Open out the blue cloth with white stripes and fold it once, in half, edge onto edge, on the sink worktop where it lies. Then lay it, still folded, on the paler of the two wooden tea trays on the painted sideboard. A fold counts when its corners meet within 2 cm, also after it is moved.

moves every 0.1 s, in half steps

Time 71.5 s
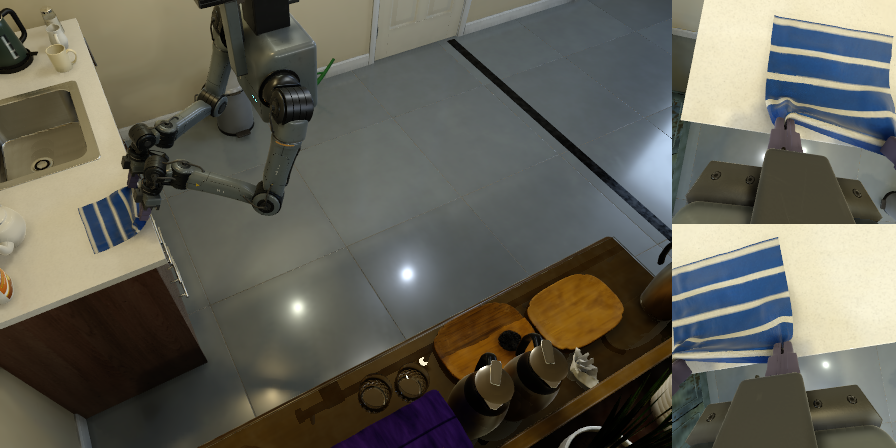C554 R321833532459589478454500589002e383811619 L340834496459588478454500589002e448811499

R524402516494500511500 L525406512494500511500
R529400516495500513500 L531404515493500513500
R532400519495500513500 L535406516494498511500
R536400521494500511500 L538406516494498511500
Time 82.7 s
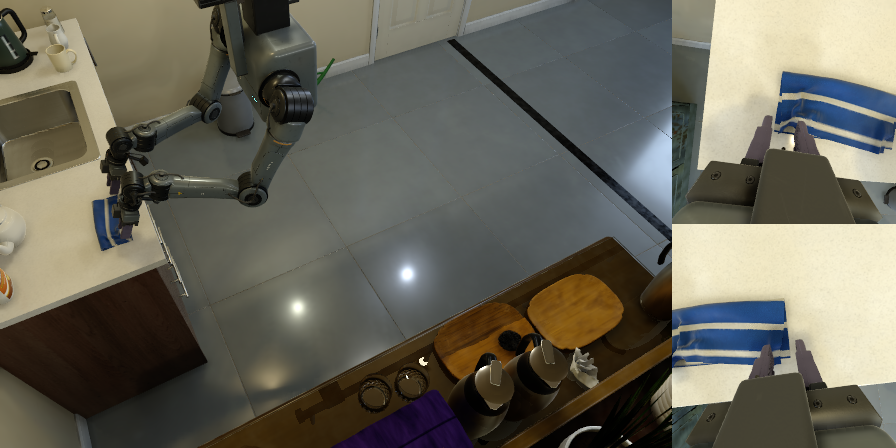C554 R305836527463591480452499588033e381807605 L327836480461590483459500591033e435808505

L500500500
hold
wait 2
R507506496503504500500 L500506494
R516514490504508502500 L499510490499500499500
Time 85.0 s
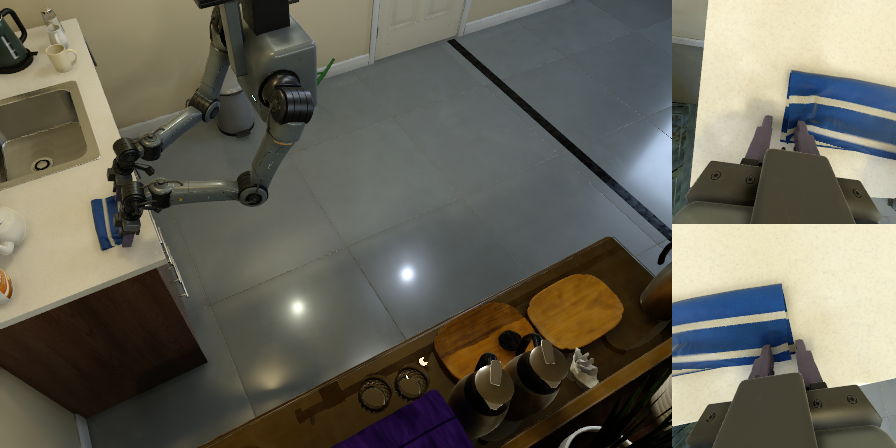C554 R307844527460591486459496591033e380807606 L327844477461591483459500591033e435808506

R493488510499500499500 L503488503
R496472504497500497500 L501472507
R497466497496500498500 L497464508
R497468497496500498500 L497470508
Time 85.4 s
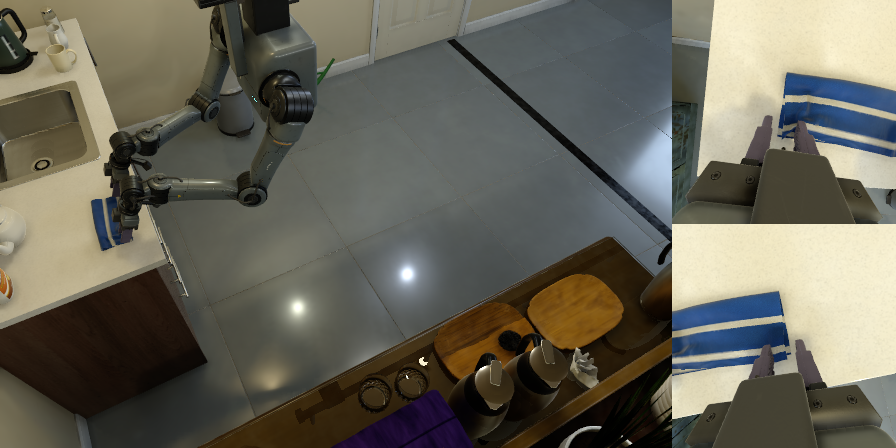C554 R306838527461591484459499591033e380807606 L327838478462591483459500591033e434807505

R499482499 L500482506
hold
L501500501
hold
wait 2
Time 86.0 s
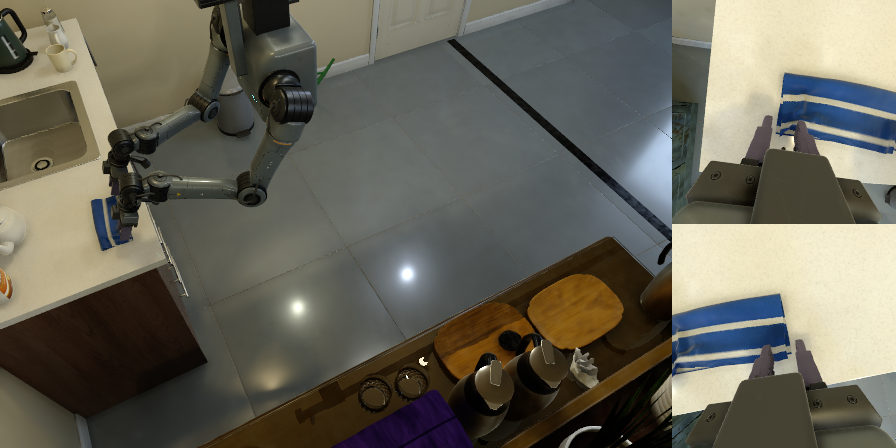C554 R306836527462591484459499591033e379806606 L327836479462591483459500591033e434807505

R499506499496500498500 L497506500501498501500
R497512497 L496514501
R499520496496498498500 L497522503503498503500
R496524496493498498500 L496526501504498504500
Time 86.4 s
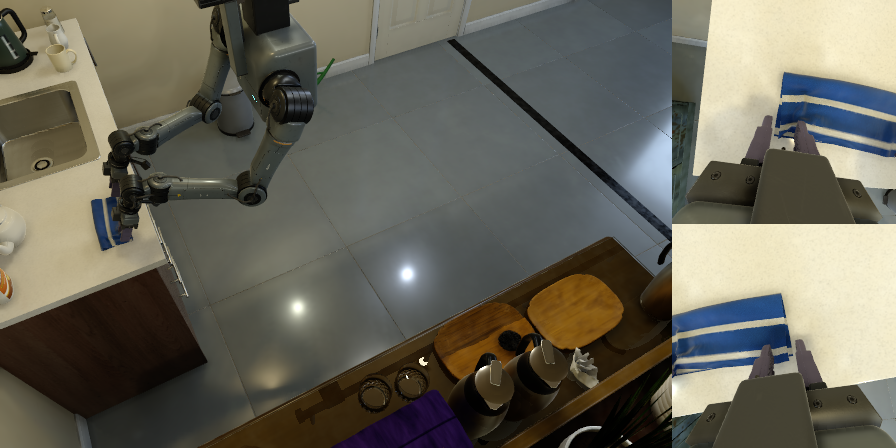C554 R306839527462591481459502591033e382807604 L326839479461591484458498591033e434808506

R497526497 L497524500504498502500
R499522499 L500520500
R497514500500498500500 L499514501
R500510500 L499510501
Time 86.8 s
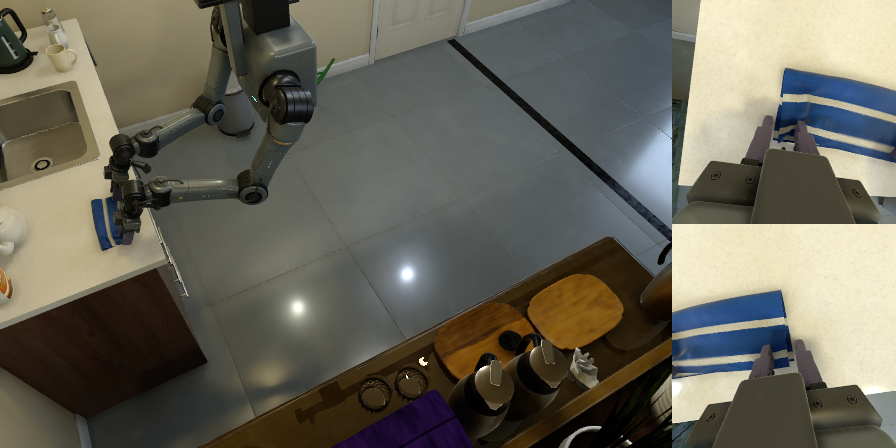C554 R305844526463591479458504591033e385808603 L326844479460591485457496590033e435808508

hold
hold
hold
R501504499500500500467 L500506503500500500467
R503506494 L500506506
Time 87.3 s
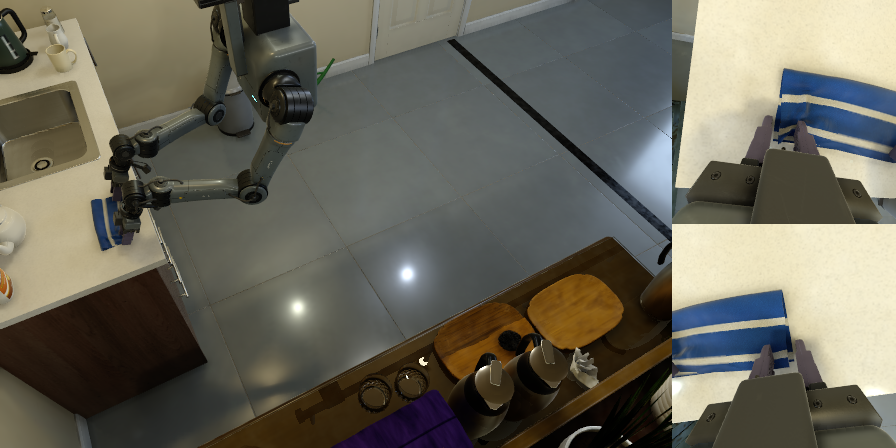C554 R305844526463590478458505590033e385808603 L325844480460590485457496590033e435808508

R506506489 L497506511
R509506486 L497506514
R507506490 L498508513
R506506494 L498508510
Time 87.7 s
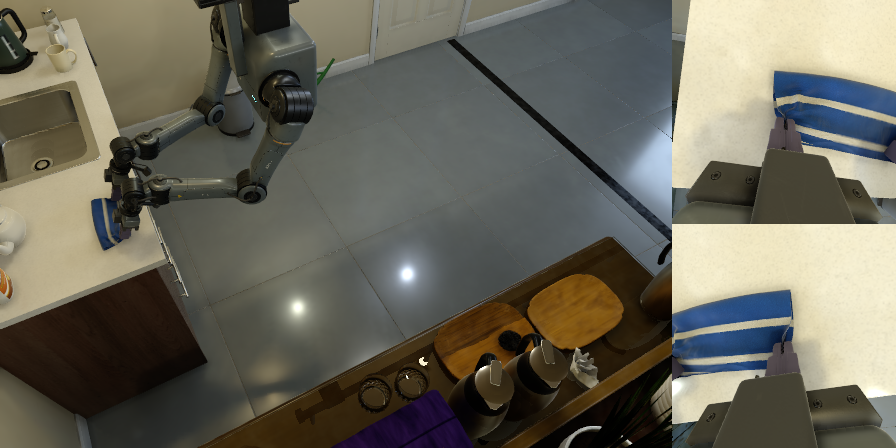C554 R306844523463590478458505590003e385808602 L324844482460590485457496590003e434808508

hold
hold
R504506502 L503508503
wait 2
R504496502 L507496504499498499500
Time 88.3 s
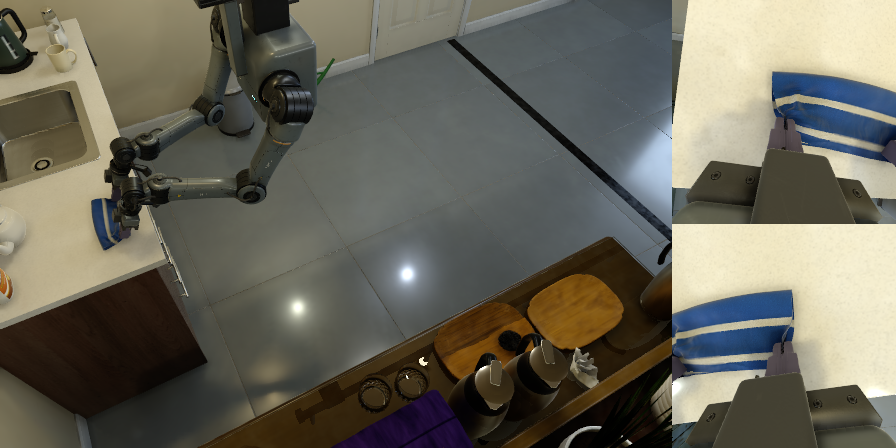C554 R306844522463590478458505590003e385807601 L324844483460590485457496590003e434808508

R506482503503498500500 L511482506
R508456506504496504500 L518458508497496500500
R513436507504496507500 L524436510494496500500
R524422513501496507500 L535424516493496501500
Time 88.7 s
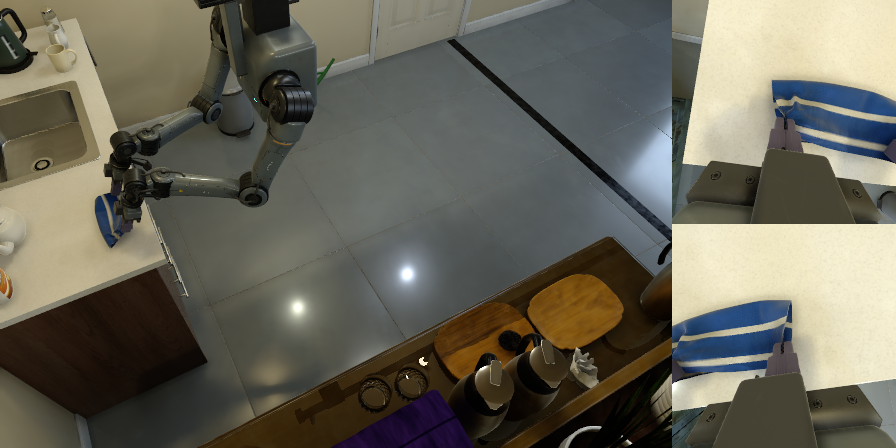C554 R308835524461590479456501590003e381807605 L328835485460590481455499589003e436808504

R535418519501496507500 L542418521494496503500
R540426522500498506500 L545426524496498504500
R538438519497500506500 L539436521497500506500
R528456515 L529456513498500504500
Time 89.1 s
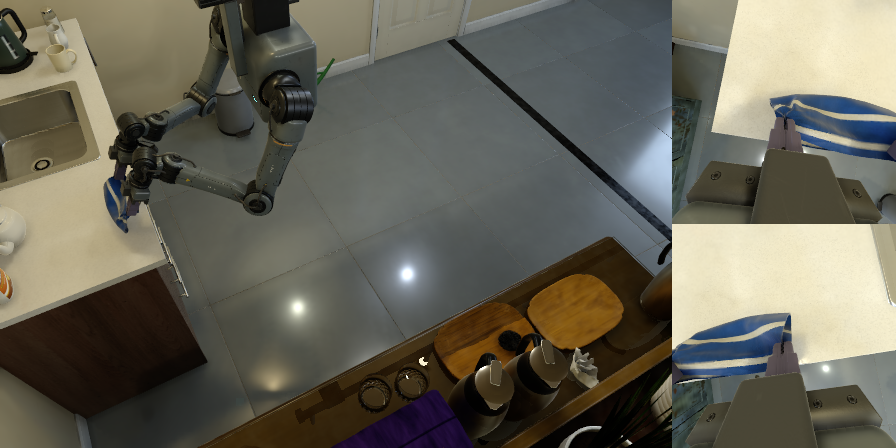C554 R317818528457587478454500589003e375806614 L337818489457587477454500589003e442809496

R517472509500500503500 L518474508
R508486503 L507488504
R501498501500500500500 L501496501
R500502500 L500500500499500501500
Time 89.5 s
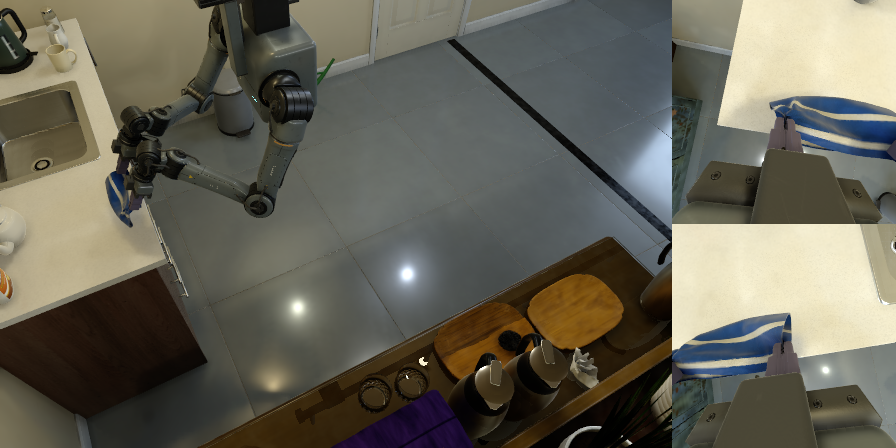C554 R319815529456587477454500589003e373806616 L339815491457587477454500589003e443808495

hold
hold
L500500500
hold
B497502506
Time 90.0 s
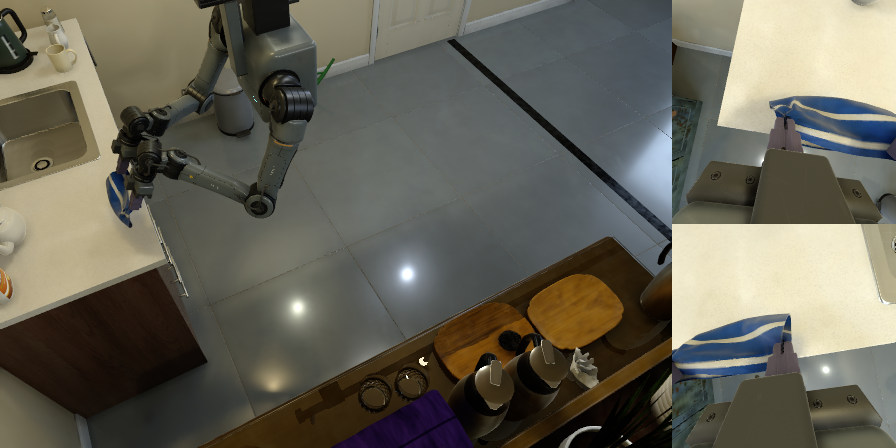C554 R319815529456587477454500589003e373806616 L339815491456587477454500589003e443808495

B492508516
B485514528
R507502496 B479519538
B474523548
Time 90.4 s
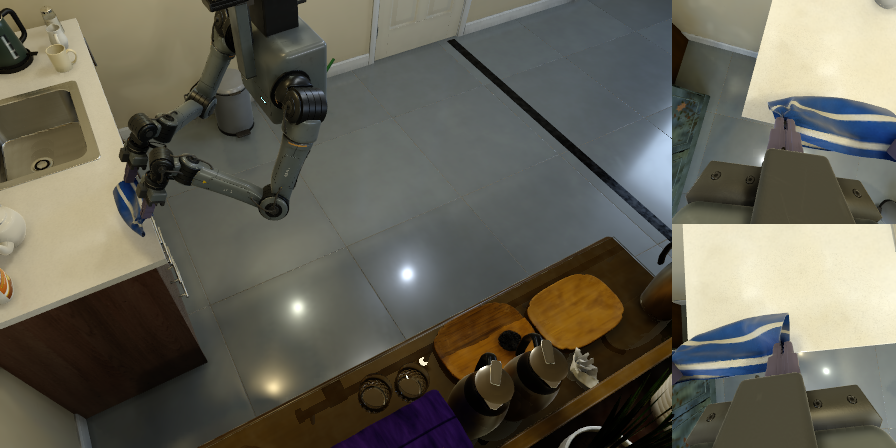C554 R331815517458587474447500585003e378806607 L354815480458587473447500585003e457808492

B470527556
B466530563
B462533569
B459535574
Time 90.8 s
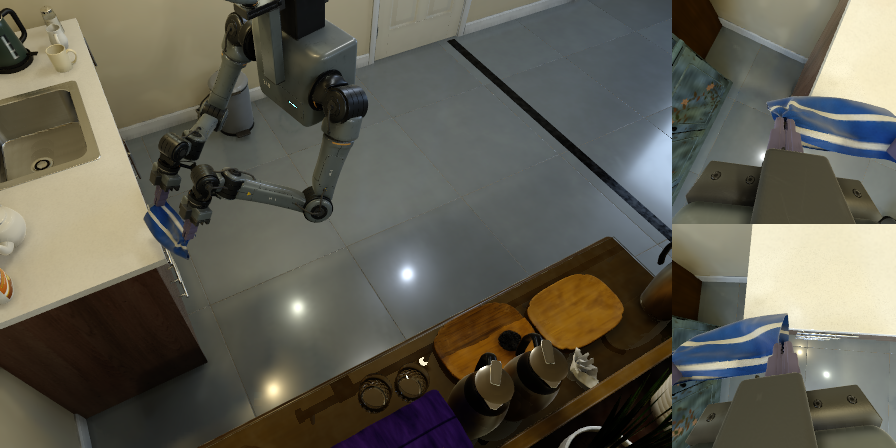C554 R364815491463587466432500573003e393805589 L394815459464587466432500573003e493809491

B458535576
B458535576
B459535575
B461534572
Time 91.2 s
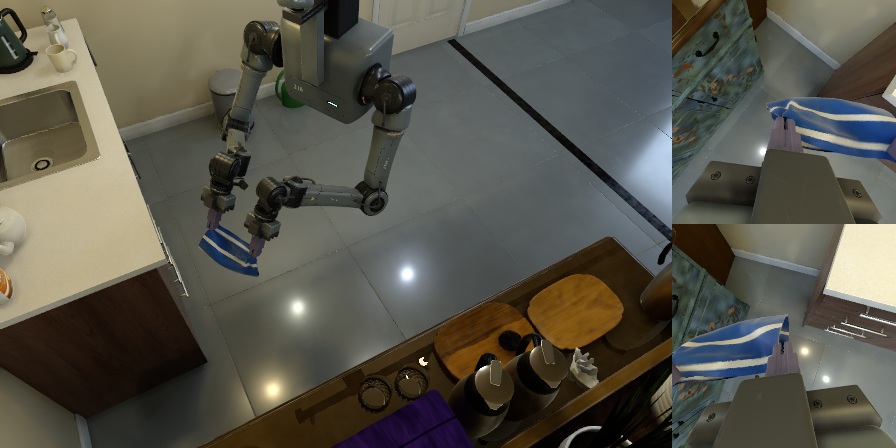C554 R412815469472587459417500555003e416805571 L448815445473587458416500555003e537809499

B463532567
B467529561
B471525554
B476521545
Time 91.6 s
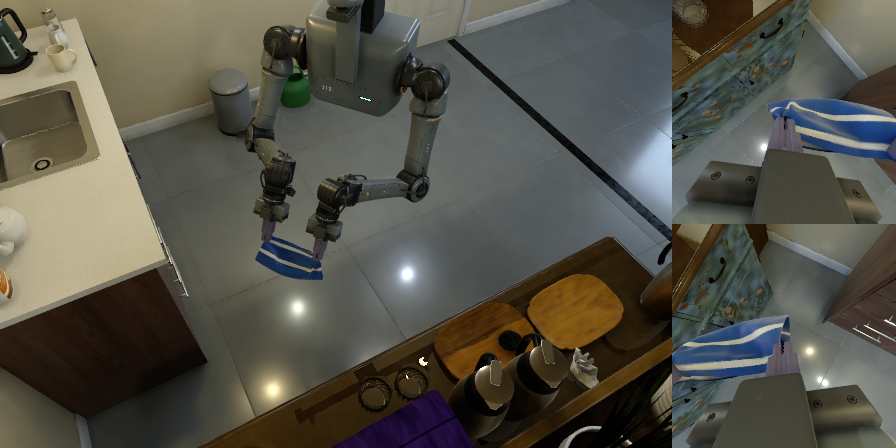C554 R454815460481587454408500538002e438805560 L494815443481587454407500538003e570809514

B481517535
B487512524
B493507513
B499504506
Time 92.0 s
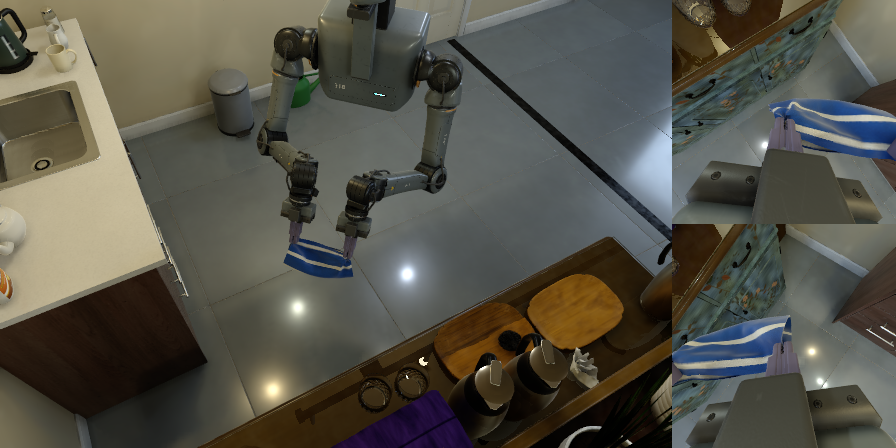C554 R471815458484587453405500531002e448805558 L513815445485587453405500530003e583809521

B501507510
B500514520
B499523532
B498532543
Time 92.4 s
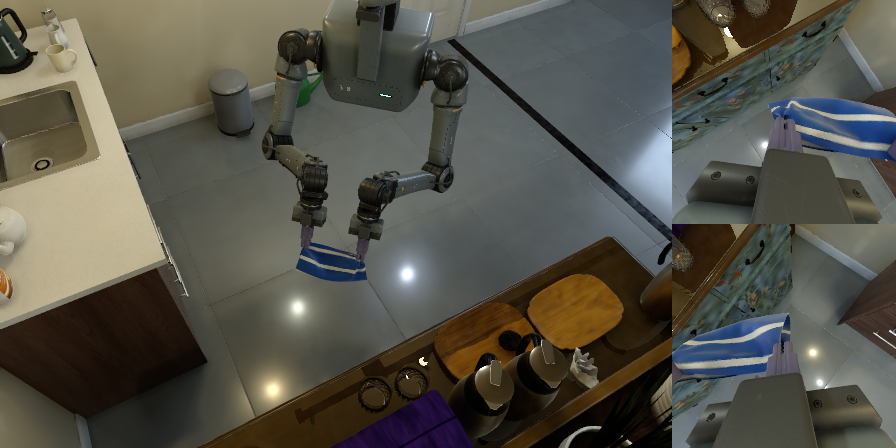C554 R484815453488587452403500525002e455806551 L526815443488587452403500524003e592808523

B497539552
B497544559
B497548566
B496551571
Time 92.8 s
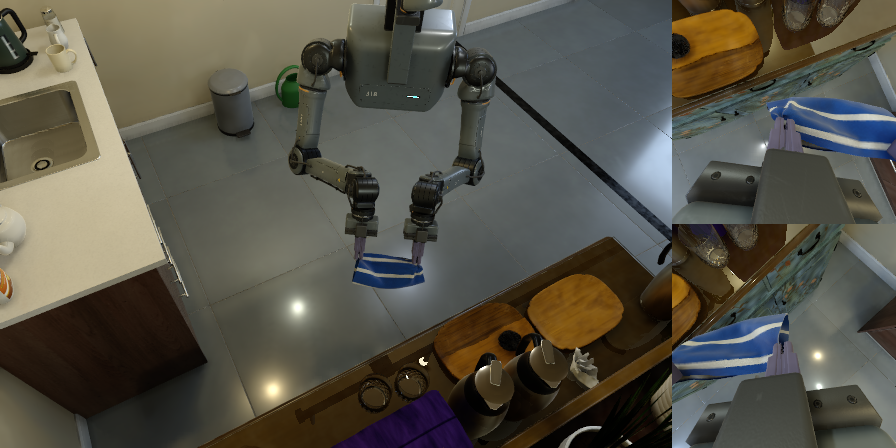C554 R527815443496587450400500507002e482806534 L571815440497587450400500506003e621808531

B495554574
B495556576
B496555576
B496553574
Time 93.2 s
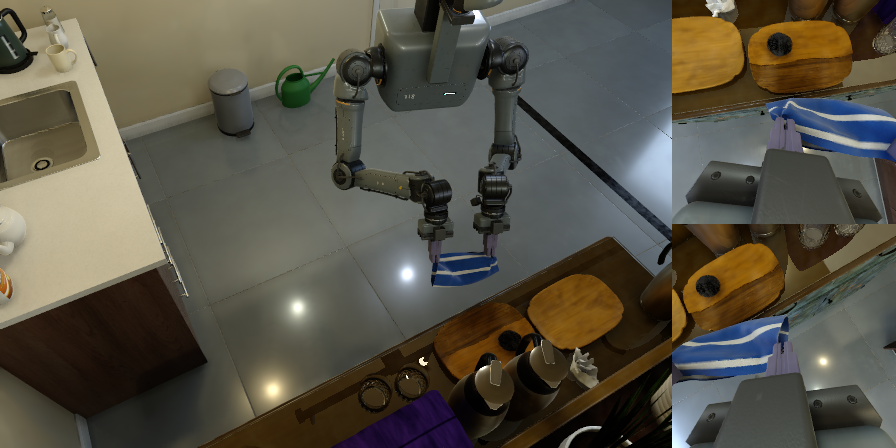C554 R586815442508587451401500484002e519805520 L629815450509587451401500483003e656809550

B496551570
B496547565
B497542558
B498536550
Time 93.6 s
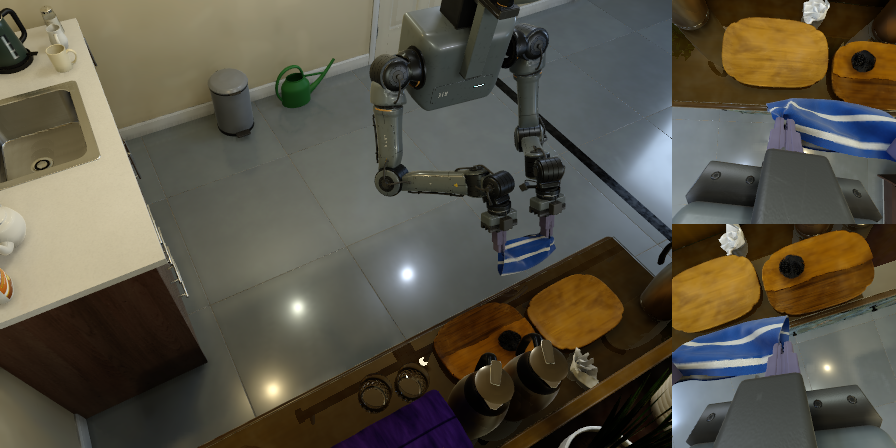C554 R635815453518587454407500464002e554805515 L675815469518587454407500463003e681809572

B499529540
B499521530
B499513519
B500506508
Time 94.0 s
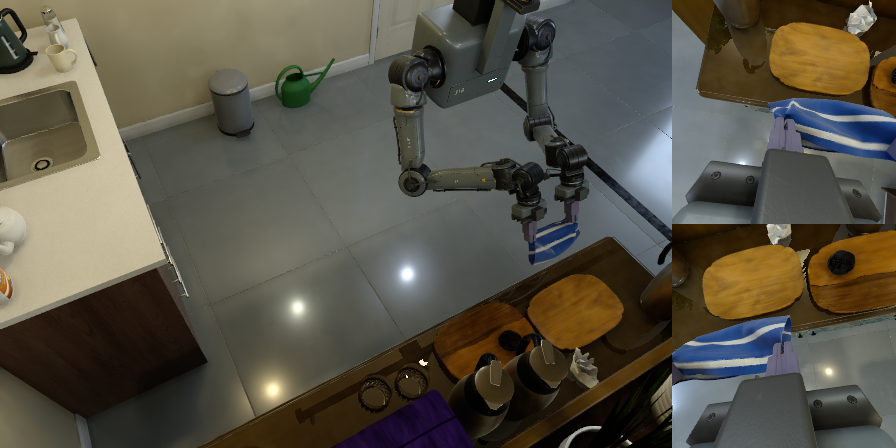C554 R657815461522587456411500455002e570805515 L696815481523587456411500454003e692809585

hold
hold
hold
hold
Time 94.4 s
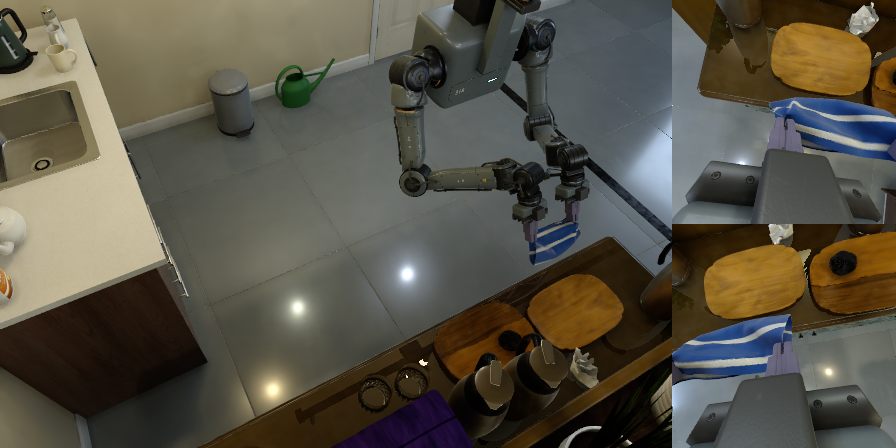C554 R657815461522587456411500455002e571806516 L696815481523587456411500454003e692808585

hold
hold
hold
hold
hold
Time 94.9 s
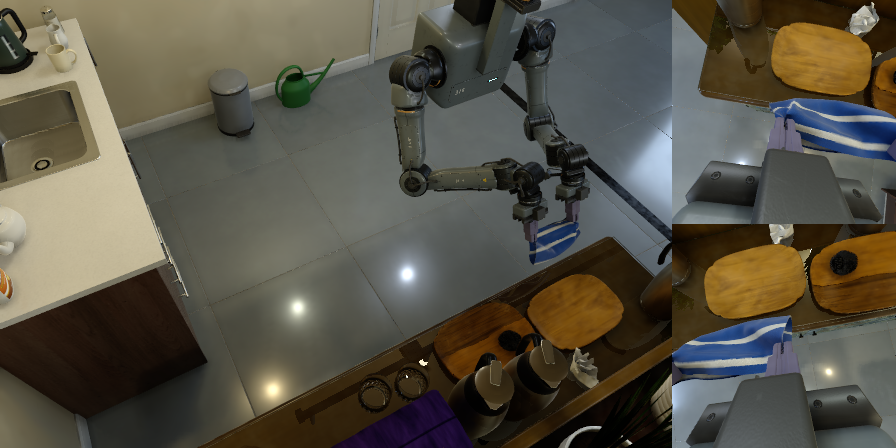C554 R657815461522587456411500455002e571806516 L696815481523587456411500454003e692808585

hold
R504504490 L504504490
R509508478499500499500 L510508476499500499500
R519514457494500497500 L518514458494500497500
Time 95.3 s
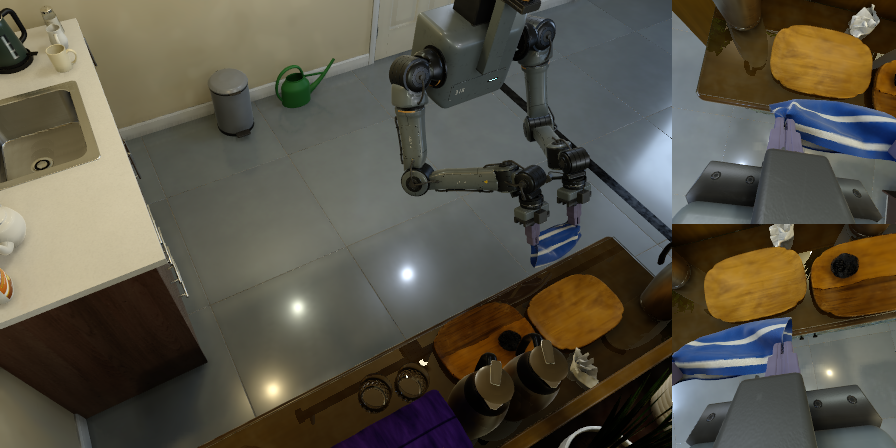C554 R659816458523586455411500455002e572806516 L698816478524586455411501454003e692808584

R526522440492498497500 L527520441492498497500
R533526424490498496500 L533526424490498496500
R537530415490498496500 L537530415490500496500
R539532410489498494500 L538530412490500496500
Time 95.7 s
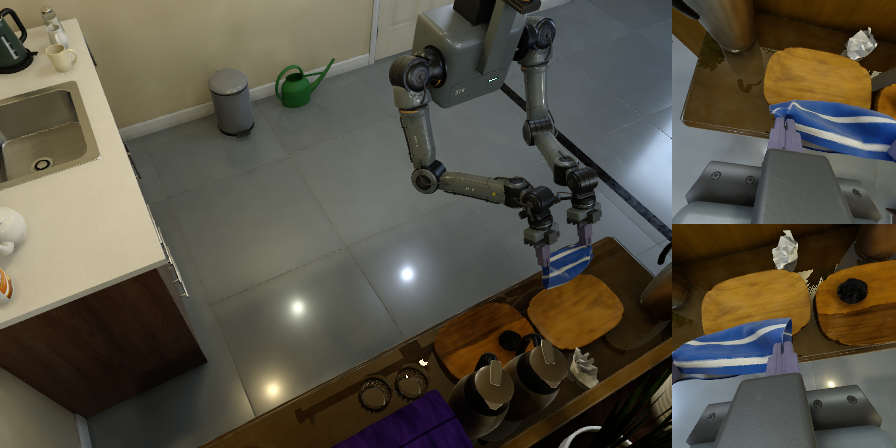C554 R666822440526583450411499454002e582804518 L705823461526583450411500454003e688805575

R539532410489500494500 L538532412489498494500
R538532412489500494500 L539532413489498494500
R538532412490498493500 L537532415489500494500
R536540419492498494500 L534538420490500496500
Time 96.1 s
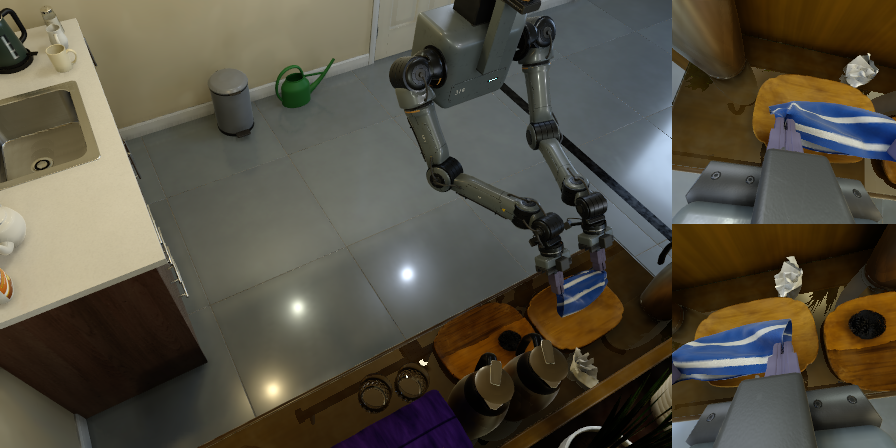C554 R675830421529578444412500453002e593798515 L713830441530577444412500453003e687798563

R531546431490500496500 L531546431490500496500
R521554452 L522556454
R512560475 L510562476
R500562497503498500500 L499562499501500501500
